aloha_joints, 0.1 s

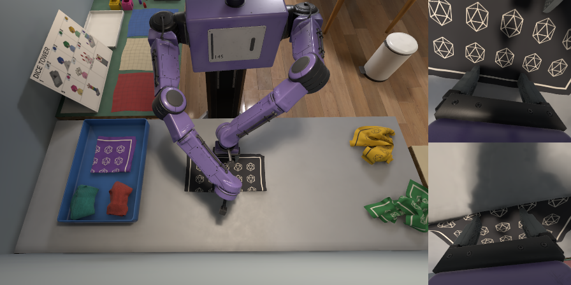R joints 84 4 57 47 -36 -85 -114, 560 -66 797, -22 2 -98, -10 -100 0, 83. L joints 103 -9 44 88 93 51 67, 426 -53 795, 7 -1 -100, -9 -100 0, 83. Torso joints 776. Base. Camera 786 -124 1757, -42 2 -91, 8 100 -1
[1.803, -0.150, 0.766, 1.535, 1.616, 0.885, 1.170, 0.89, 1.474, 0.070, 0.996, 0.825, -0.629, -1.482, -1.986, 0.89, 0.776, 0.000, 0.000, 0.000]

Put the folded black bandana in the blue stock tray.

[1.796, -0.153, 0.763, 1.526, 1.616, 0.885, 1.166, 0.89, 1.468, 0.066, 0.996, 0.813, -0.628, -1.483, -1.991, 0.89, 0.775, 0.000, 0.000, 0.000]
